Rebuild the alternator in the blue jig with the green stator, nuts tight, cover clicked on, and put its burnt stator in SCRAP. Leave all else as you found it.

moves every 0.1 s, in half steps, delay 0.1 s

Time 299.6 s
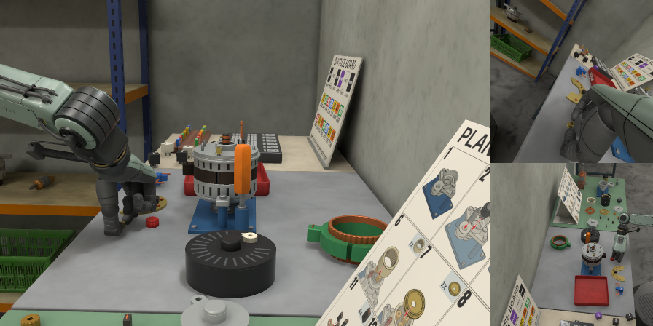C514 R447580449501600505520495598011t522535628i523576631m508553585r487549576e369497442

Rt500503499i500496498m500499500r500500499
Rm500500496r500500496
Rt500503499i500498499
R500496500t500501501i500502501m500500503r500500503
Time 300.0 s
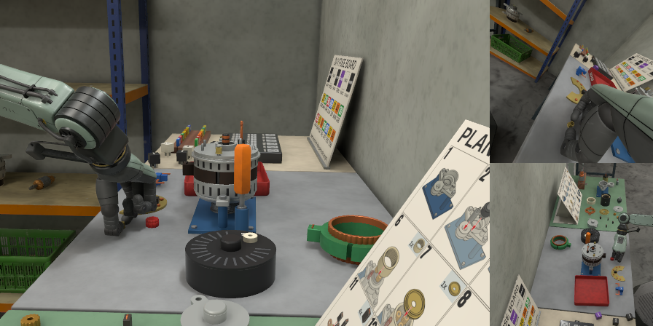C514 R447580449501600505520495598006t522537627i524573629m508552587r487549577e369497442

R500486500m500500503
R502478502m500500503
R505476505498504498500m500501501
R516468511497510495500
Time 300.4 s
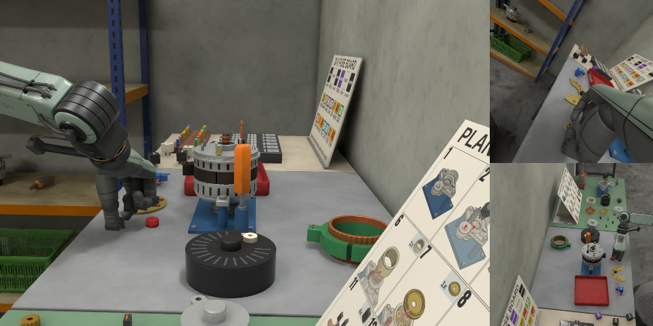C514 R447577449501600505520495598006t522538628i524575630m508552589r487548580e368497442

R530452522493520493500
R543440531492528488500
R544436535490532486500
R546434535491532484500
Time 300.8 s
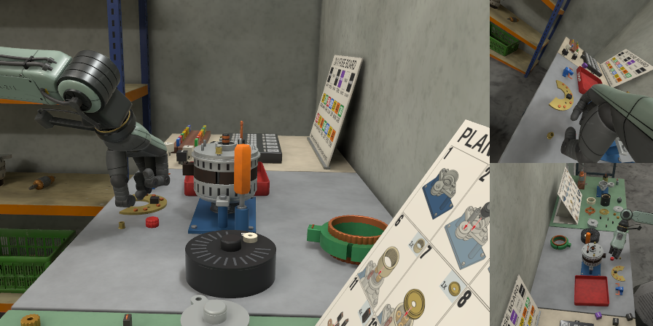C514 R454567454507600500533498594007t522538628i524575630m508553589r487549580e362498445

R548434536491532484500
R548434536491532484500
R548436536490532486500
R550438536489532486500
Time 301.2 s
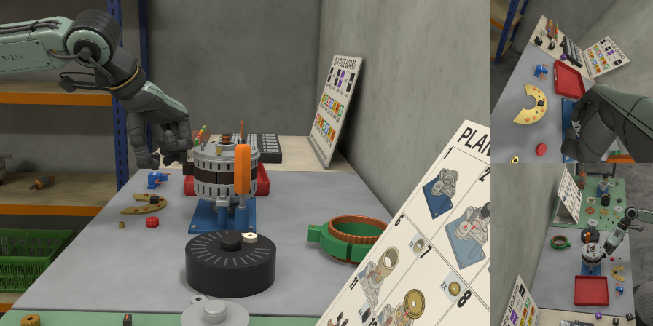C514 R465553461517598489555500583007t522538628i524575630m508553589r487549580e357498446

R552440538489532484500
R553452541491532484500
R557466542491532484500
R561480542490530486500
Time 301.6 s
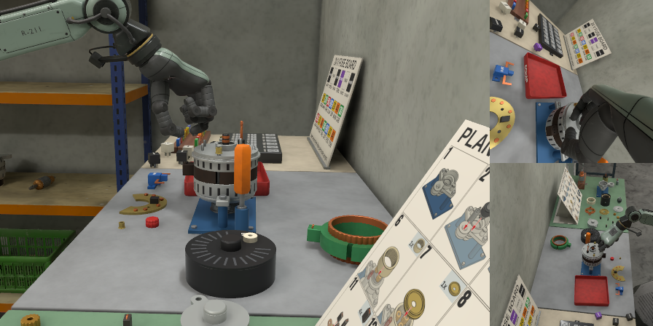C514 R476540468523594476574500567007t522538628i524575630m508553589r487549580e360498447

R561494544490528486500
R550502536492522488500
R532506524495514493500
R516504511499508496500
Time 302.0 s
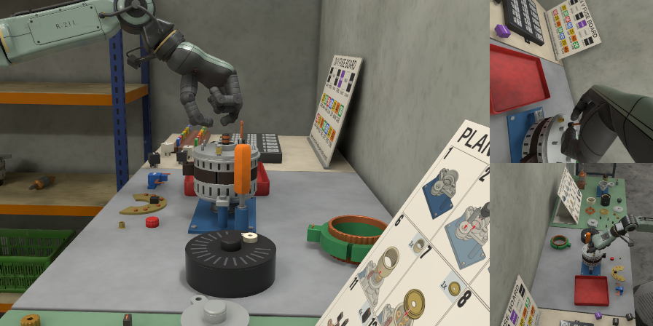C514 R489537477525590464586496550007t522538628i524575630m508553589r487549580e370497451

R506502503
hold
hold
hold
